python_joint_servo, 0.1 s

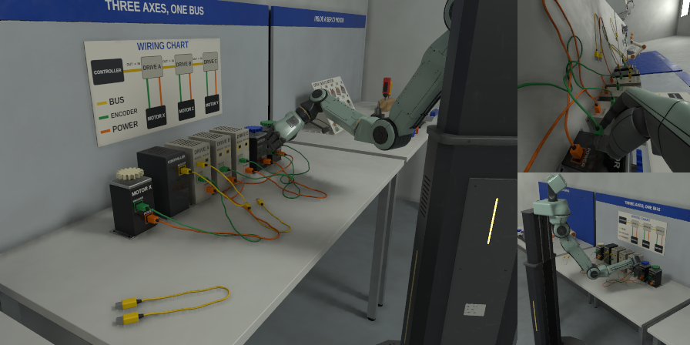R joints -38 26 80 51 -87 -124, 469 523 98, 30 61 -74, -89 45 0, 5, tips 19 39 148, 22 73 150, 8 54 76, -13 52 67. Torso joints 674. Base. Camera -1031 438 521, 94 8 -32, 9 -100 0
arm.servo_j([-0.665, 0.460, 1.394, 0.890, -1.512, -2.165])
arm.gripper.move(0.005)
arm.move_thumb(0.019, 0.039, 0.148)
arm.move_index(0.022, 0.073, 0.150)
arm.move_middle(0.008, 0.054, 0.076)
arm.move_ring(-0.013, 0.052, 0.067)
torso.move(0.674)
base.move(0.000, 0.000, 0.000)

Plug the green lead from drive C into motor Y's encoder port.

arm.servo_j([-0.666, 0.464, 1.383, 0.890, -1.507, -2.169])
arm.gripper.move(0.000)
arm.move_thumb(0.020, 0.050, 0.145)
arm.move_index(0.023, 0.061, 0.146)
